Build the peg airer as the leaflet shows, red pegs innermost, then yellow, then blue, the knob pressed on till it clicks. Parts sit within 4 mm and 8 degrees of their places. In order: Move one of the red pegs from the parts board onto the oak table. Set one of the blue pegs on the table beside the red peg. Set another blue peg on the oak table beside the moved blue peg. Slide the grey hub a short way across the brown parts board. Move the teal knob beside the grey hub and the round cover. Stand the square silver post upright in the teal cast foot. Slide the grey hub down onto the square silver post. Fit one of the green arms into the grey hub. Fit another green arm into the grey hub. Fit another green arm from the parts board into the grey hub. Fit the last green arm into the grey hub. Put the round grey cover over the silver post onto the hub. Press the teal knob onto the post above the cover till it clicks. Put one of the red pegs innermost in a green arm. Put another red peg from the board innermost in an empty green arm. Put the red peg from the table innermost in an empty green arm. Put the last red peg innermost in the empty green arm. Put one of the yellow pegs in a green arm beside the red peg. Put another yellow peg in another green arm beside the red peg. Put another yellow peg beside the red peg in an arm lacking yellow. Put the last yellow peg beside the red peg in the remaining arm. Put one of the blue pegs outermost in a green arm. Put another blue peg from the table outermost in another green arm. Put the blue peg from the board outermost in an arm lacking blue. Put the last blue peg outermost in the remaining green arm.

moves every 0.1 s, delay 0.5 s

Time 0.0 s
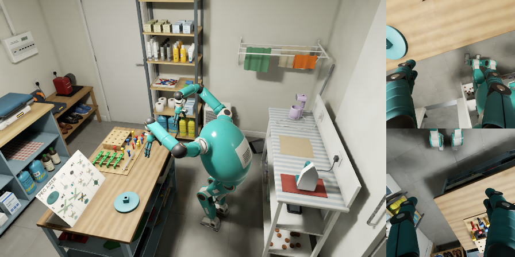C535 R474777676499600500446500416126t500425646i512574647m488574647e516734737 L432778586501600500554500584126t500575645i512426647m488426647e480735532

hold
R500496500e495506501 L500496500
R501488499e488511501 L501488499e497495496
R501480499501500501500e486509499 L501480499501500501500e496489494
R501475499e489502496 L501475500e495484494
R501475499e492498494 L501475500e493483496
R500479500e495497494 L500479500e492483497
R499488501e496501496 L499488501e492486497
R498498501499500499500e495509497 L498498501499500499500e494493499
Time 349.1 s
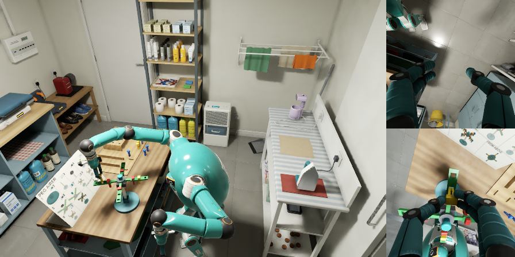C535 R358767516504600501468500595016t500483645i512514646m488518647e395731574 L464786412500600500513500401059t500539645i512463646m488463646e536748412

hold
hold
hold
R500507501
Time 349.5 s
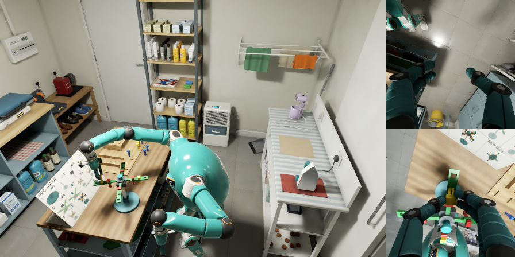C535 R358769516504600501468500595016t500483645i512514646m488518647e395732575 L464786412500600500513500401059t500539645i512463646m488463646e536748412

R500513501
R500516502500501500500
R500515502
R500515501500501500500
R501514501
R500511501
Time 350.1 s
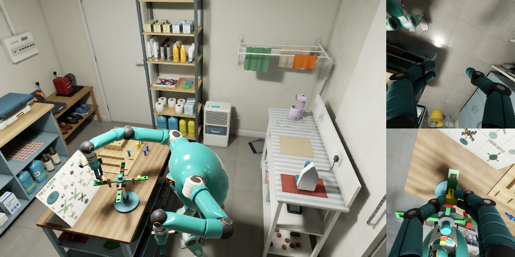C535 R358771516504600501468500595016t500483645i512514646m488518647e394733575 L464786412500600500513500401059t500539645i512463646m488463646e536748412

R500508501
R500505500
hold
hold
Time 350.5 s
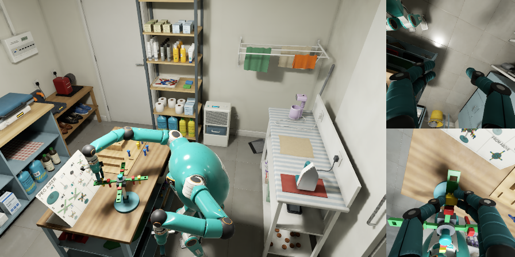C535 R358777517504600501469500595016t500483645i512514646m488518647e393736578 L464786412500600500513500401059t500539645i512463646m488463646e536748412

hold
hold
Rt500503499m500495498
Rt500499500m500499500
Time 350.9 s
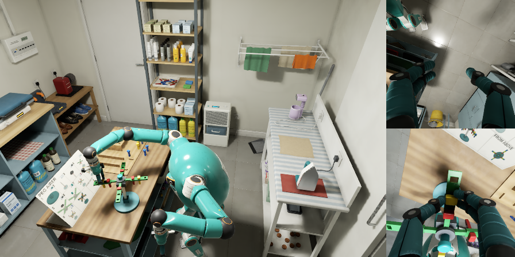C535 R358780517504600501469500595016t500483645i512514646m488518647e392737580 L464786412500600500513500401059t500539645i512463646m488463646e536748412

Rt500498500i500502500m500502500
Rt500497500i500503500m500503500
Rt500496500i500505500m500504500
Rt500494500i500510500m500506500
Rm500504500
